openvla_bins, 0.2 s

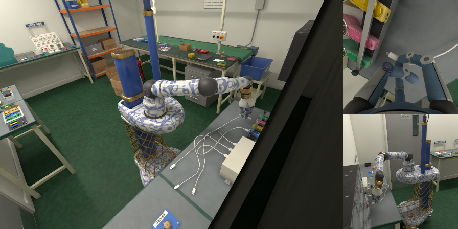R 507 18 1048, 25 85 47, -69 -19 70, 12, tips 0 28 102, 7 -2 136, -7 -1 135. Base. Camera 759, -7 -77 -63

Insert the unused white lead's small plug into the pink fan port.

134 130 124 134 139 128 25 128 128 128 128 128 128 128 128 128 128 128 128
